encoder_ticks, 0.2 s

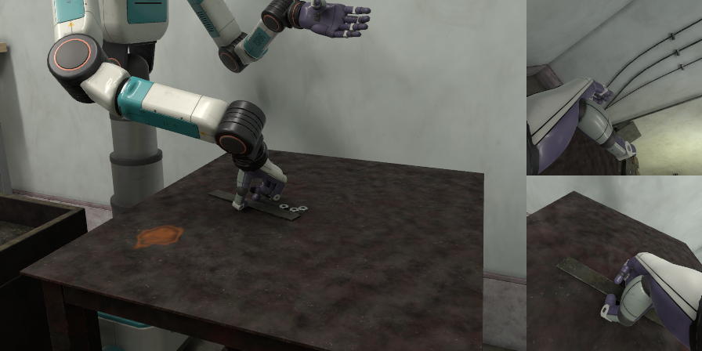R joints 28 34 -27 65 79 -79 -71, 457 -248 -1, -24 3 -97, 27 96 -3, 6, tips 18 27 106, 18 65 104, 7 33 70, -8 29 64, -17 31 57. L joints 21 29 -33 122 -5 -37 142, 556 31 375, 50 -86 12, -85 -47 22, 93, tips 15 10 122, 21 -103 119, 4 -105 123, -13 -106 119, -28 -102 98. Torso joints 392. Camera 844 -1114 383, -36 87 -32, 92 38 0
2363,2431,1740,2789,2942,1152,1241,6,18,27,106,18,65,104,7,33,70,-8,29,64,-17,31,57,2286,2376,1672,3440,1989,1628,3659,93,15,10,122,21,-103,119,4,-105,123,-13,-106,119,-28,-102,98,392

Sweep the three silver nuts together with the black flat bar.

2364,2429,1740,2788,2942,1153,1240,0,18,39,99,20,52,97,7,33,70,-8,29,63,-16,31,58,2286,2376,1672,3441,1989,1628,3659,93,15,10,122,21,-103,119,4,-105,123,-13,-106,119,-28,-101,98,392
